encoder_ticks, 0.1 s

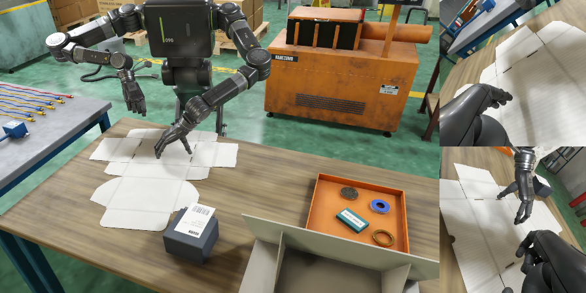R joints 70 57 -91 135 39 -61 54, 352 -123 105, 0 0 -100, 83 56 0, 32, tips 15 15 108, 16 79 109, 6 44 74, -10 40 66, -22 39 59. L joints 72 28 -90 73 104 -47 -49, 512 47 30, 0 -1 -100, -13 99 -1, 96, tips 15 12 123, 21 -106 124, 4 -106 125, -13 -107 122, -28 -104 102. Torso joints 305. Base. Camera 1490 363 778, -80 -11 -59, -11 99 -4
2846,2694,1015,3590,2490,1354,2664,32,15,15,108,16,79,109,6,44,74,-10,40,66,-22,39,59,2866,2363,1021,2882,3232,1508,1492,96,15,12,123,21,-106,124,4,-106,125,-13,-107,122,-28,-104,102,305,0,0,2048

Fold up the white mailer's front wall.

2846,2695,1015,3590,2490,1354,2664,32,15,15,108,16,80,109,6,44,75,-10,41,66,-21,39,59,2848,2356,1024,2864,3229,1516,1474,96,15,12,123,21,-106,124,4,-106,125,-13,-107,122,-28,-104,102,305,0,0,2048
